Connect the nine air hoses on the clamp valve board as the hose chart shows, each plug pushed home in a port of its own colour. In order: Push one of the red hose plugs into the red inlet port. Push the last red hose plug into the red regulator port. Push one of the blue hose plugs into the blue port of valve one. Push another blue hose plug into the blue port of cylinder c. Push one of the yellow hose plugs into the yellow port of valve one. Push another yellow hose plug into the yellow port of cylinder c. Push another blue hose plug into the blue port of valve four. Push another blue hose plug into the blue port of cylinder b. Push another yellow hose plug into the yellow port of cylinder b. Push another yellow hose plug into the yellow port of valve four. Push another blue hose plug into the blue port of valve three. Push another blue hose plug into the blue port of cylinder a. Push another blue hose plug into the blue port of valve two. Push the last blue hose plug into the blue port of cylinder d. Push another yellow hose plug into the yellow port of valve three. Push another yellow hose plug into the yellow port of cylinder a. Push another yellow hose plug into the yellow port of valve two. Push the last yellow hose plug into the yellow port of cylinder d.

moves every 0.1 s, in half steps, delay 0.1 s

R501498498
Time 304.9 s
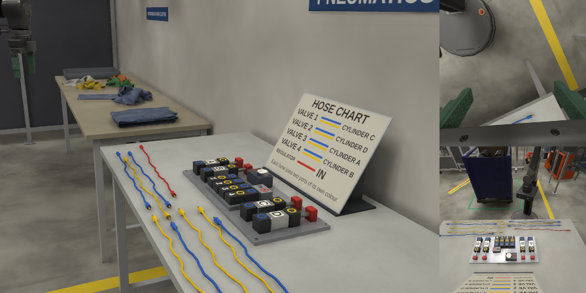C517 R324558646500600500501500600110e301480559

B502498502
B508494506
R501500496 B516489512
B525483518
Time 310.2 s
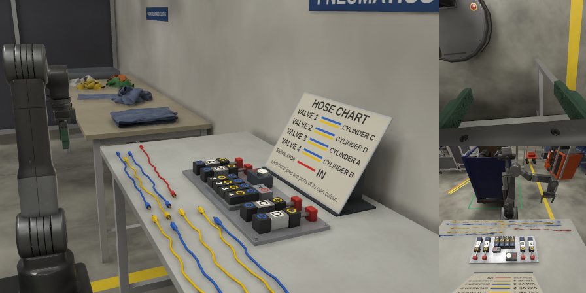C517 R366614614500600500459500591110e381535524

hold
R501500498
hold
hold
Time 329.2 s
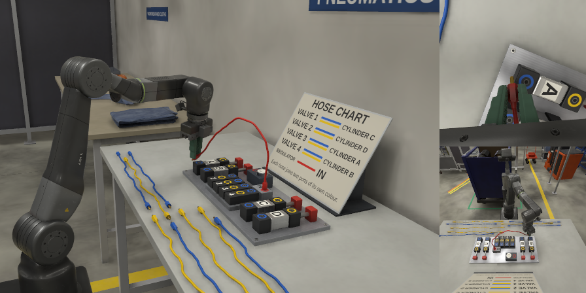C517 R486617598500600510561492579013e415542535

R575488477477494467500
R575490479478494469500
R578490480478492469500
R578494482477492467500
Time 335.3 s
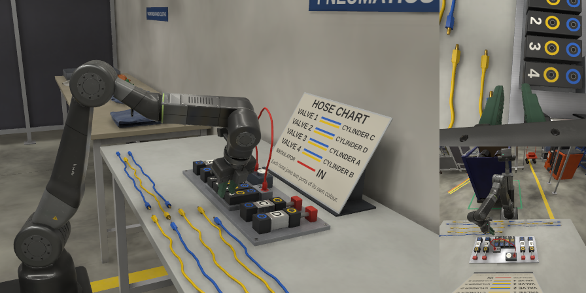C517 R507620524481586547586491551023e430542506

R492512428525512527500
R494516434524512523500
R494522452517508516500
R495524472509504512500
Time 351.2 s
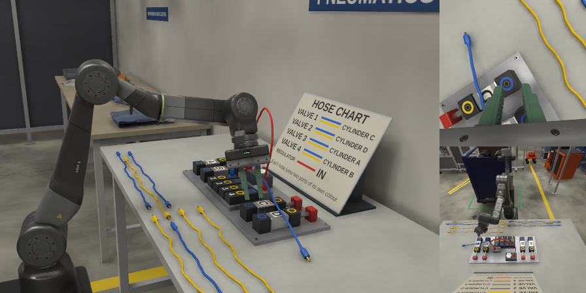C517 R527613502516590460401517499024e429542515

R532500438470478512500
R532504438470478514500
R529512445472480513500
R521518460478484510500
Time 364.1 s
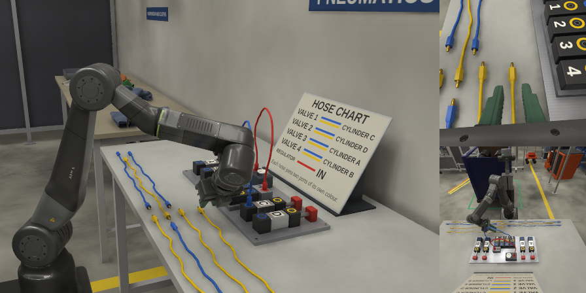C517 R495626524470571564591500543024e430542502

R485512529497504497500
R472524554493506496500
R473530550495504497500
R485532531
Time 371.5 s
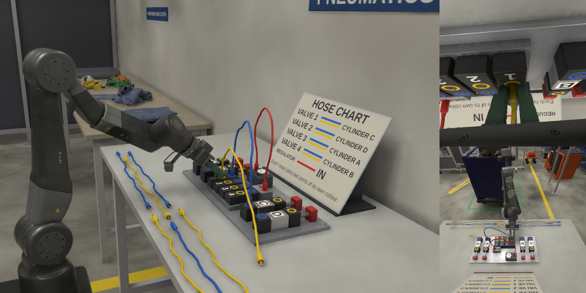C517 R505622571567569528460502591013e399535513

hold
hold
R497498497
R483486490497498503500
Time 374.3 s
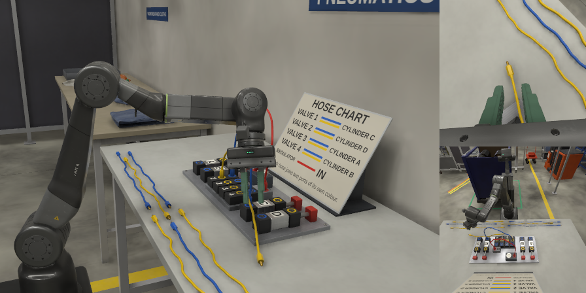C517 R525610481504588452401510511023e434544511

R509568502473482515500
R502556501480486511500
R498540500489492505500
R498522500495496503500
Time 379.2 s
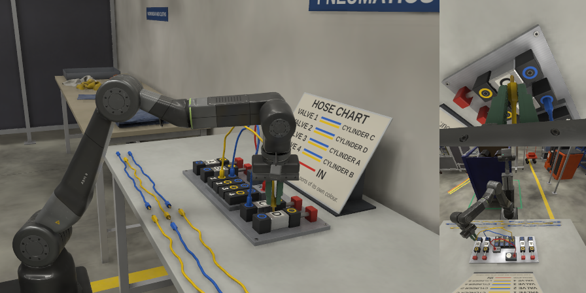C517 R538614507505595532400503504013e444549503

R512492557539504498500
R512496557539506498500
R512502557539506500500
R512506555537504501500
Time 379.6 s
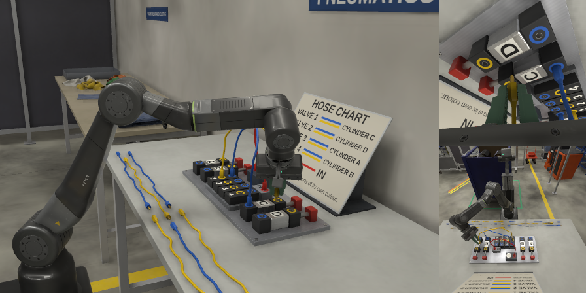C517 R542613519507582557400502509013e447551501

R510510547529502499500
R505512536516502498500
R499510521508502500500
hold
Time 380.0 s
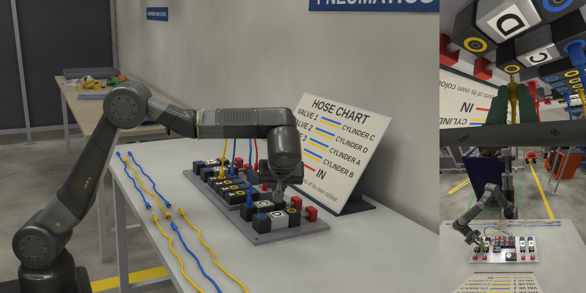C517 R544616528508570571401501511013e449552501

hold
hold
hold
R498506500498500499500
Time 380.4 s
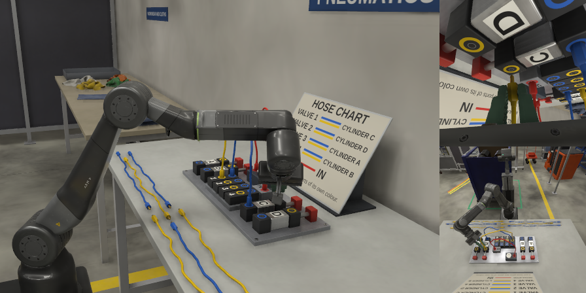C517 R544616528508569571401500511013e449552501

R498512500
R498516500
R498516500
R498516500
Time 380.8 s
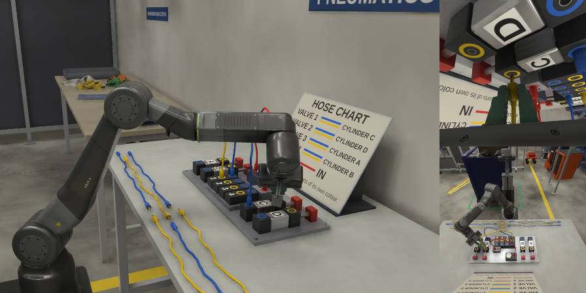C517 R544619528508570571401501511013e449553501

R498518500
R498520500
R498522500
R499520502
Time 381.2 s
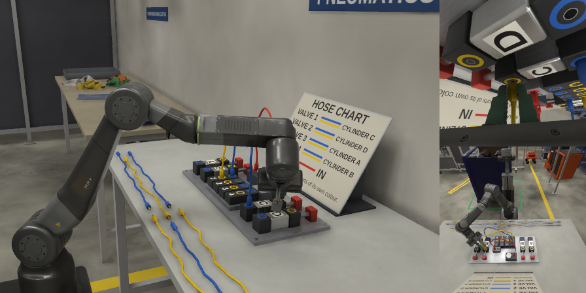C517 R544622528509569572401501511013e450553501

hold
hold
R499506502
R499498502
R498496500
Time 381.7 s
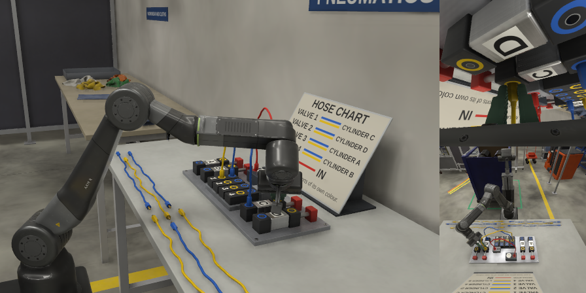C517 R544622528509569571401501511013e450553501

hold
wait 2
R498496500500500500515
R498496500500500500511
hold
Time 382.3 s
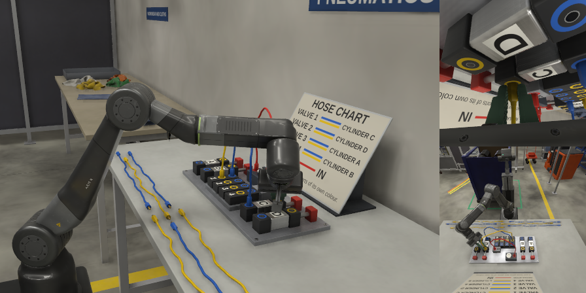C517 R544622528508570571401500511013e450553501

hold
R498496499498498500500
R496486484491498498500
R490476468483496496500
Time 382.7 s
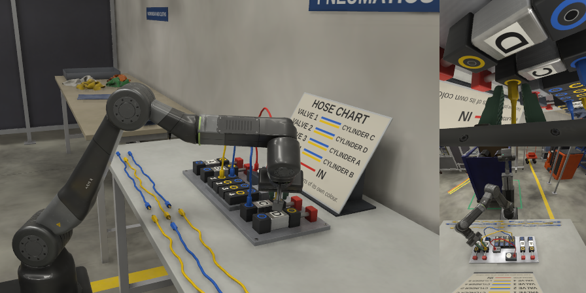C517 R544620527508572569400501510024e450553501

R472468453474492494500
R454472450466492494500
R433478455462492495500
R415484464462490495500
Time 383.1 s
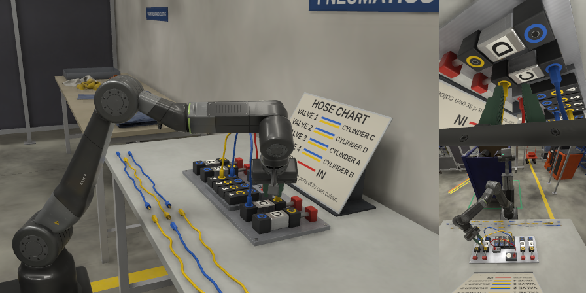C517 R535615516507586551400507503024e439547502

R405490474462490495500
R402494486462490495500
R401498500462490495500
R399498509461490493500
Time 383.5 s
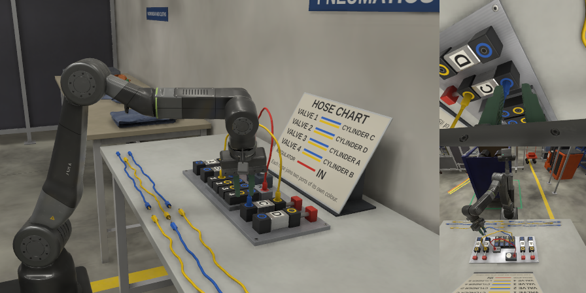C517 R514613513509596526401510494024e418538506

R402498521461490493500
R405498532462490495500
R412500543462490495500
R416500550462490495500
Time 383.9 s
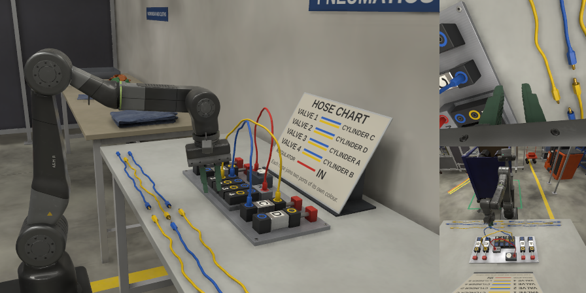C517 R494613519513599497402512483024e397534507

R422500557462490495500
R425502562464490495500
R430508565464490497500
R433512569464490497500
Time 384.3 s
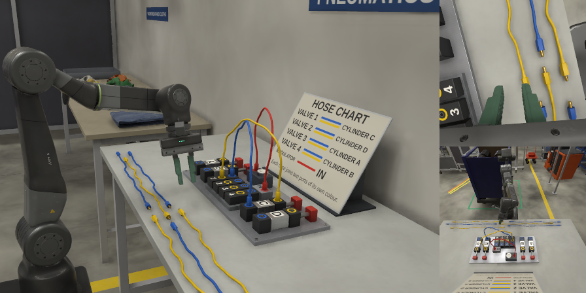C517 R477614533518594470404510472024e390534505

R438518571464492495500
R441524570464492495500
R452534562462490497500
R463542549464492497500
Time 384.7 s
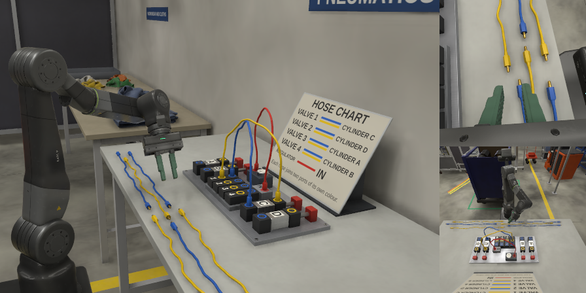C517 R464619547526581447407505463024e395535515

R479544530470494497500
R489538513479496499500
R497522503490498501500
hold
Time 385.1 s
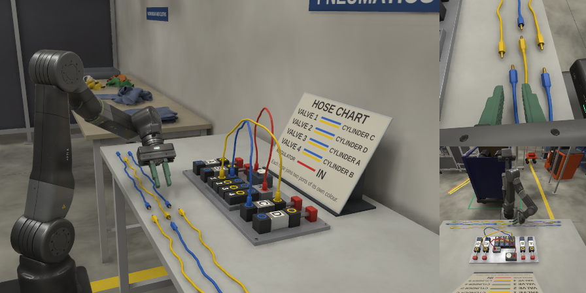C517 R461626552529570435409500459024e399537527

hold
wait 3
R500500498
R501500498
hold
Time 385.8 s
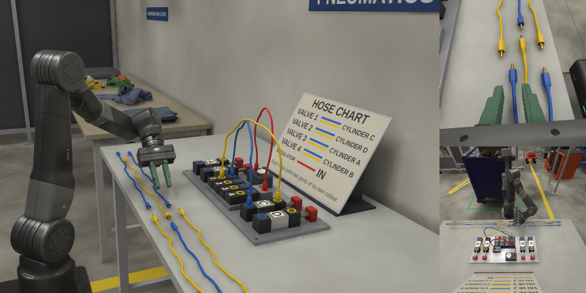C517 R461626552529570435409500459024e399537527

R500500498
hold
R500500498
R507504486497500505500
R519512462494500516500
R523522453492500518500
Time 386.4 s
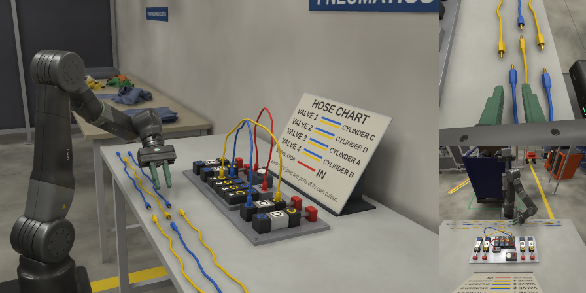C517 R462627550527570434409497459024e401537527

R517530461
R506532476
R499528488
R497518497
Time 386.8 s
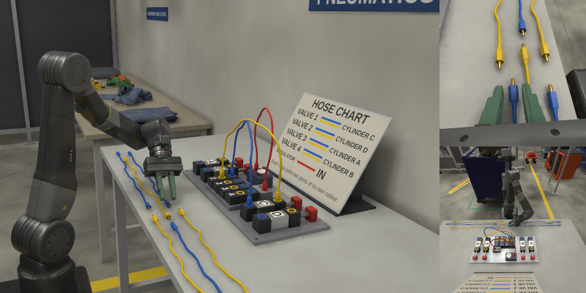C517 R465634542522570432409489459024e404538529

hold
R500502498
hold
hold
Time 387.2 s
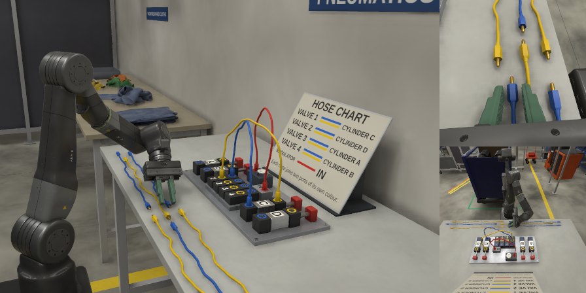C517 R465635542522569432409489459024e404538529

R500502498500500500476
hold
hold
hold
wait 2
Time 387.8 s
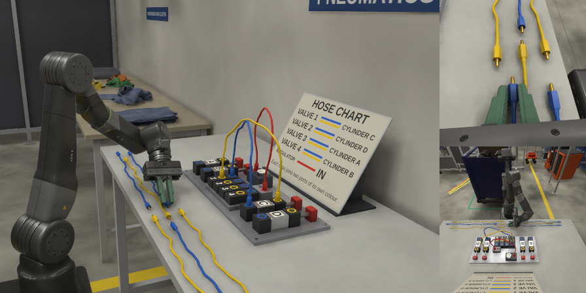C517 R465635542522569431409489459013e404538529

hold
hold
hold
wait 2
R507486502507504496500
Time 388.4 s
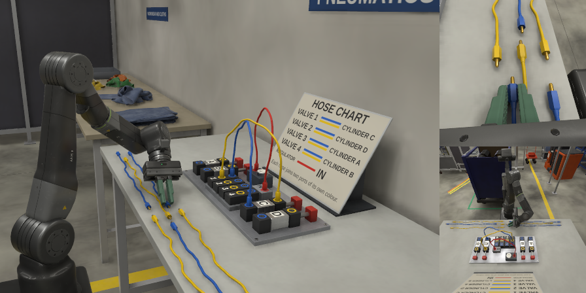C517 R465635542522569431409489459013e404538529

R513470503513508495500
R517464502519514493500
R519468503527518491500
R526470504530520488500
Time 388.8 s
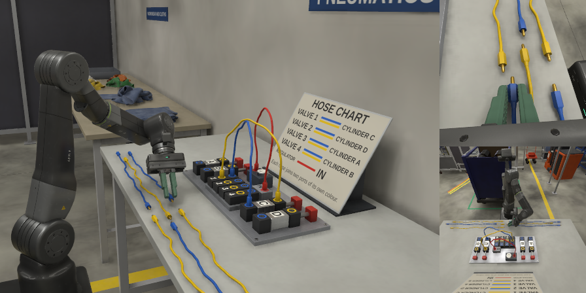C517 R469629543520577440405499468013e402536523

R528472505530522488500
R531476507530522488500
R533480506530522488500
R533482506530520488500
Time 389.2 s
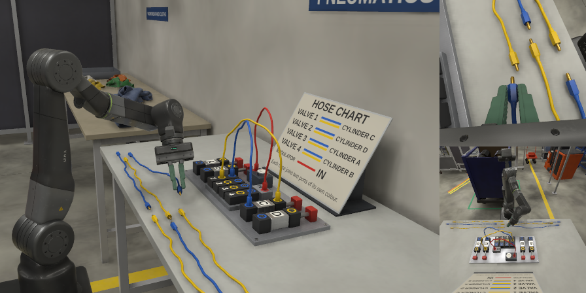C517 R476623545518588456402513486013e400535517

R534482506532520488500
R534482506532522488500
R534486506531522490500
R537488507530520488500
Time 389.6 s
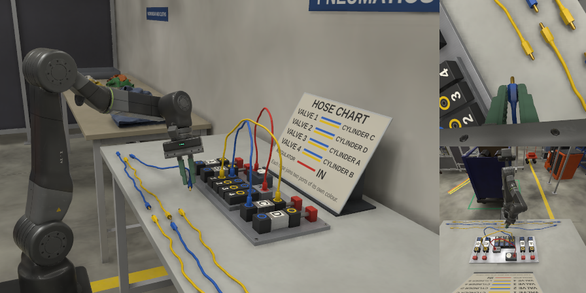C517 R483620546520595475403522506013e399535514

R537488507530520488500
R536486505530522488500
R536488505530522488500
R536490505532522488500
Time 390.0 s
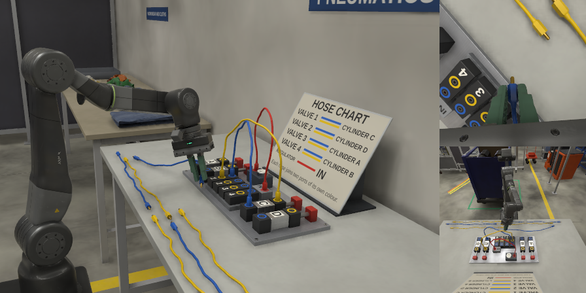C517 R492617548525596493407526527013e398535511

R536490505532522488500
R536490505530520488500
R538490505530520488500
R538490505530522488500
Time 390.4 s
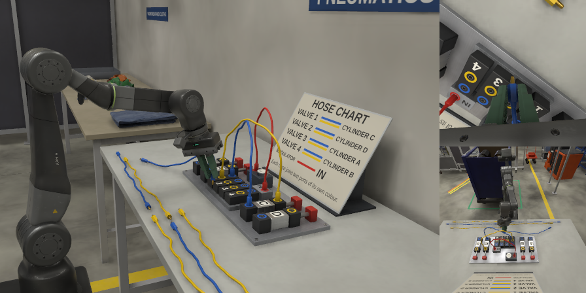C517 R500615549534594511416525548013e398534510

R536492503530522488500
R537494501530520488500
R537494501532520488500
R537492501532522488500
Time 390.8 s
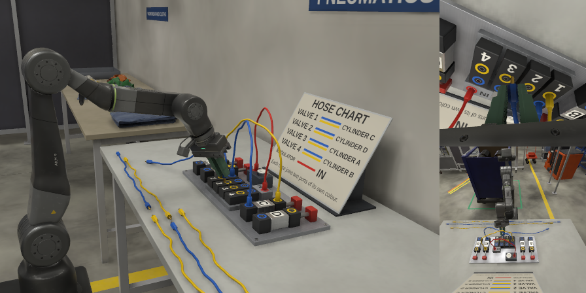C517 R509614550544586526427518566013e399534509

R537492499530522488500
R536496497530522488500
R538498495529520491500
R536498489523516492500
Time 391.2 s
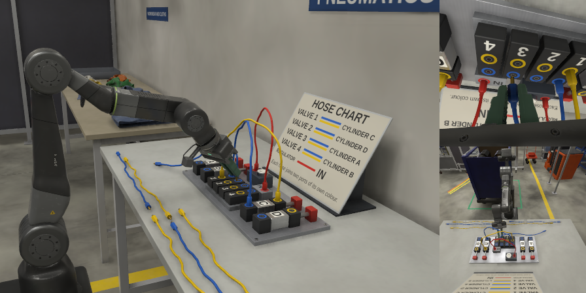C517 R517613549556575536440507580013e400535509

R532500481515510494500
R523504476
R517510471
R518516481
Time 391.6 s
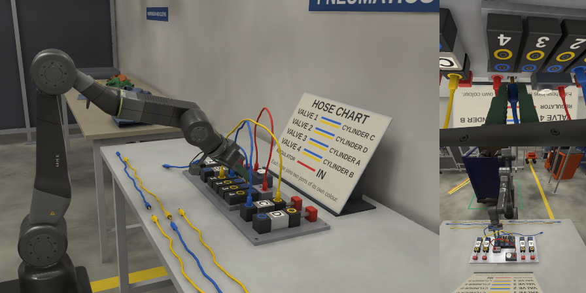C517 R523614544559571538444503583013e404535509

R521516495
R515510500
hold
hold
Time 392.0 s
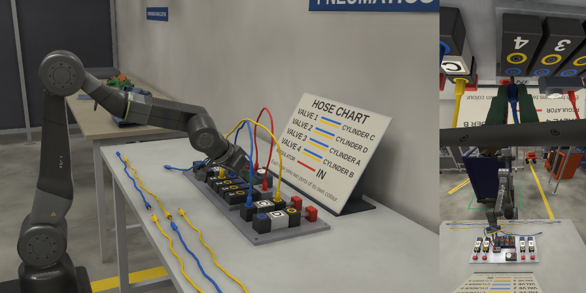C517 R526617543559571538444503583013e408536510

hold
hold
hold
R498498500
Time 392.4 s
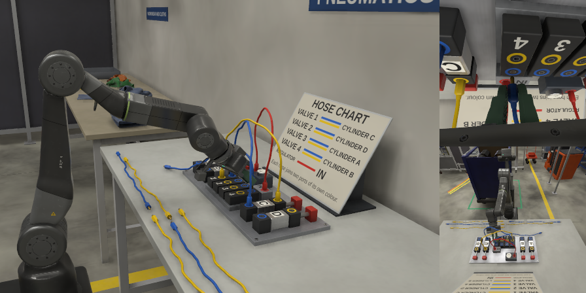C517 R526617543559571538444503583013e408536510

R497498503
hold
hold
hold
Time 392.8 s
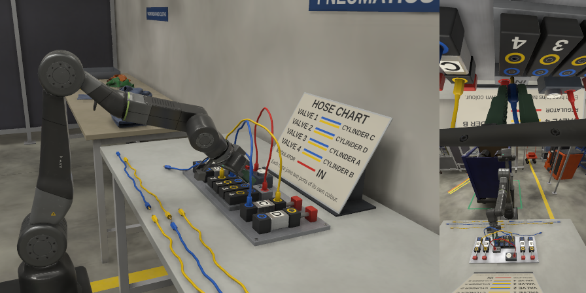C517 R526617544559571538444503583013e407536510

hold
R500504498502500501500
R500510498505502503500
R500514498
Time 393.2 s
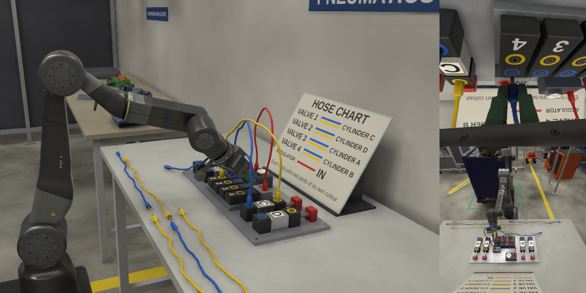C517 R526618544559571539444501583013e408536510

R498516499
R498516500
R498520500
R500522500
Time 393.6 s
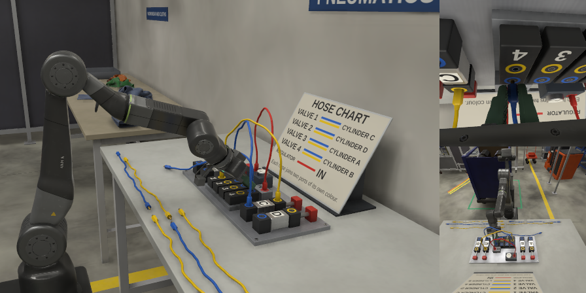C517 R526621544559570539445501583013e409536510

R500524500
R500522500
hold
hold
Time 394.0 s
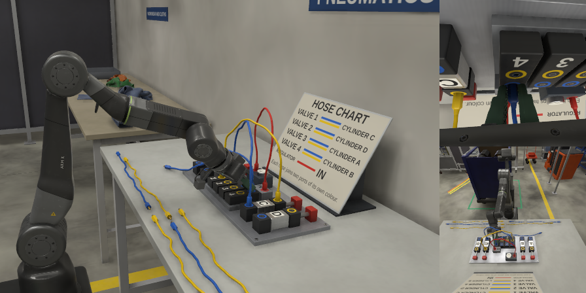C517 R526622544560569539445501583013e410536510

R500506500
R500498500
R500496500
hold
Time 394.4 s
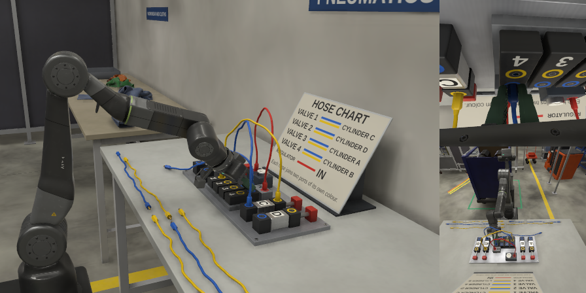C517 R526622544559571539445500583013e410536510

hold
R500496500500500500515
R500496500500500500511
hold
hold
